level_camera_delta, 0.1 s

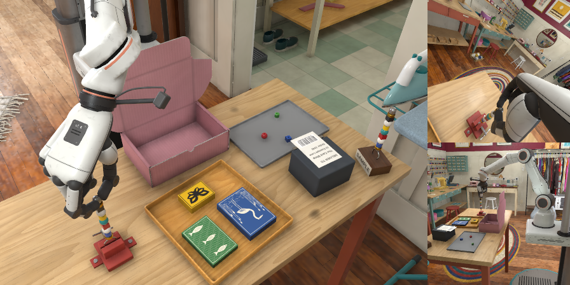R -224 605 472, 1 100 -1, -49 -1 -87, 0, tips 23 50 154, 26 79 157, 9 62 91, -14 58 81, -31 58 73. Base. Camera 782, 0 68 73, 100 0 0

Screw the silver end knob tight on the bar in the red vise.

R495499503501520500500t505519491i504481488m500501499r500501499l501500500 B500500500
